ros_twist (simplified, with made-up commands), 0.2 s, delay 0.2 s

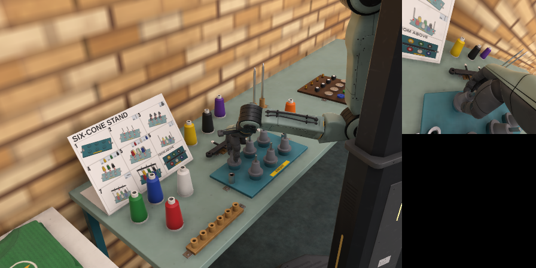R 336 260 894, 3 2 -100, 97 -22 2, 23, tips 19 34 149, 31 76 150, 8 75 150, -13 52 67. Base. Camera -668 752 1667, 80 -29 -52, -38 -92 -7

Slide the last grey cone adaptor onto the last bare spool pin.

twist: {linear: {x: 0.000, y: 0.000, z: -0.006}, angular: {x: 0.00, y: 0.00, z: 0.00}}
gripper: {position: 0.008}
thumb: {thumb_x: -0.001, thumb_y: -0.017, thumb_z: 0.003}
index: {index_x: 0.003, index_y: 0.010, index_z: 0.003}
middle: {middle_x: 0.001, middle_y: 0.007, middle_z: 0.003}
ring: {ring_x: 0.000, ring_y: 0.000, ring_z: 0.000}
cmd_vel: {linear: {x: 0.000, y: 0.000}, angular: {z: 0.00}}
